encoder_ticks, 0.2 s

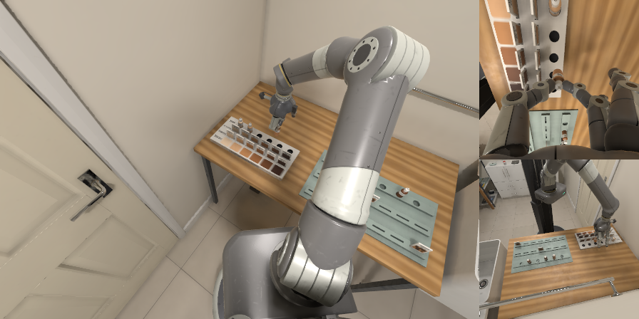R joints 30 47 32 93 -51 54 44, 664 -84 156, 6 -5 -100, 77 -63 8, 10, tips 0 -18 175, 30 98 175, 0 15 177, -30 95 177. Torso joints 797. Base. Camera 10 151 893, 55 -5 -84, -9 -100 0
2387,2580,2416,3111,1471,2668,2545,10,0,-18,175,30,98,175,0,15,177,-30,95,177,797,0,0,2048

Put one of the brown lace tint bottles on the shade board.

2317,2631,2401,3049,1457,2677,2584,0,0,-6,170,30,98,176,0,-5,169,-30,94,177,797,0,0,2048
